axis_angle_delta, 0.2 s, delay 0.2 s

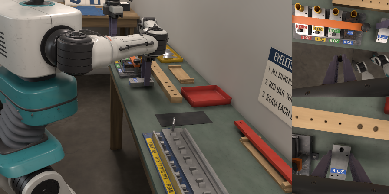R 555 12 25, 0 0 -100, -50 -87 0, 50. L 540 240 165, 0 0 -100, -26 -97 0, 13. Base. Camera -332 -888 566, 63 63 -44, 73 -68 6

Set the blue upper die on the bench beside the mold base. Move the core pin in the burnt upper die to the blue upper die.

right position: 0.0 -0.1 -0.7; rotation: 0.83 0.47 -0.31 0.1; gripper: 4.0
left position: 0.0 0.0 0.0; gripper: 0.0
base: 0.0 0.0 0.0
